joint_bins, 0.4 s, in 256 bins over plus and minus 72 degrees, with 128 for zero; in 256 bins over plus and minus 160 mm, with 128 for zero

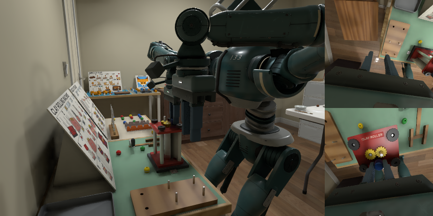R joints 106 5 -101 97 -76 79 89, 374 61 163, 1 0 -100, 1 -100 0, 23. L joints 125 63 -119 96 -75 92 28, 453 370 227, 0 0 -100, -2 -100 0, 33. Torso joints 365. Base. Camera 633 746 372, -29 -93 -22, -95 30 -1

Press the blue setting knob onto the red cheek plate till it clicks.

128 128 128 128 128 128 128 0 128 128 128 128 128 128 128 77 128 128 128 128
